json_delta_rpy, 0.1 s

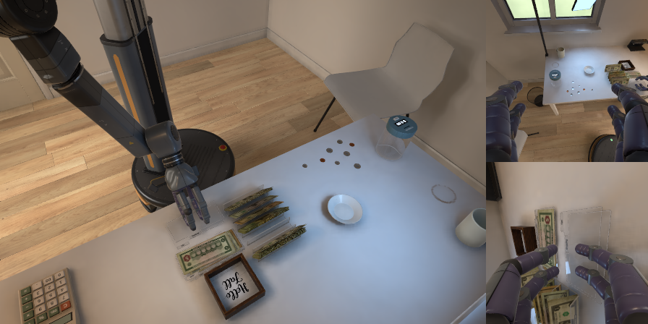R 369 -612 31, 47 -47 -75, -53 53 -67, 29, tips 22 -25 176, 22 24 176, -22 24 175, -22 -24 176. L 660 71 520, 48 -58 -66, -78 -63 -1, 151, tips 22 88 176, 22 -88 176, -22 -88 176, -22 88 176. Camera 618 -1036 836, -16 64 -75, 97 25 1

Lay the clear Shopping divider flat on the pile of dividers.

{"right": {"position": {"x": -8.2, "y": 8.2, "z": -0.4}, "grip": 0.21}}
